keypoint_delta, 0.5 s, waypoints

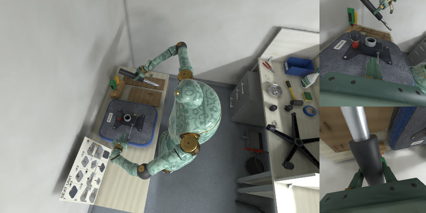R -177 1304 987, -70 71 -9, 1 -11 -99, 49. L -230 1349 454, 16 38 91, 98 1 -17, 0. Base. Camera 1517, 4 88 47, 100 -4 0

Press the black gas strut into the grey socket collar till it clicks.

R505431347434401464452404486 L500500500 B500500500
